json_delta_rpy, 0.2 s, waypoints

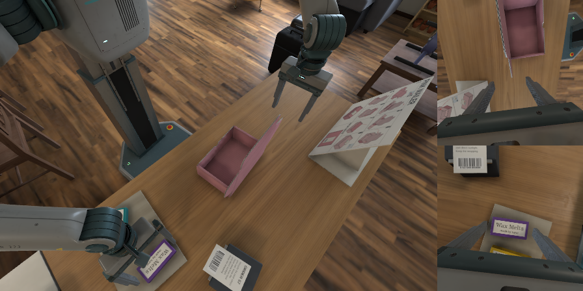R 625 -427 51, 25 -1 -97, -5 -100 0, 128. L 699 169 233, 0 0 -100, -100 0 0, 87. Base. Camera 785 -344 740, -31 43 -85, 79 61 2

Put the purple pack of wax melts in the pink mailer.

{"right": {"position": {"x": -0.2, "y": -0.2, "z": -22.5}, "rotation": {"roll": 0.0, "pitch": -0.2, "yaw": 0.0}}, "left": {"position": {"x": -0.3, "y": 0.1, "z": 0.0}}, "base": {"forward": -0.2, "left": 0.0, "turn_left": 0.0}}
